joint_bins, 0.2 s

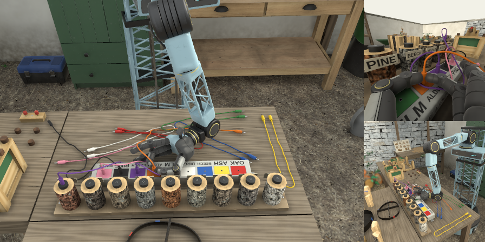R joints 11 88 15 96 52 -99 84, 720 -203 865, 48 -87 -9, -88 -48 -1, 3, tips 0 -15 158, 30 94 176, 0 12 161, -30 95 176. Torso joints 718. Camera 1418 -291 1751, -70 19 -69, 28 96 -1

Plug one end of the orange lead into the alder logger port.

128 125 129 131 129 127 128 0 128 118 135 128 139 122 128 142 139 128 139 122 128
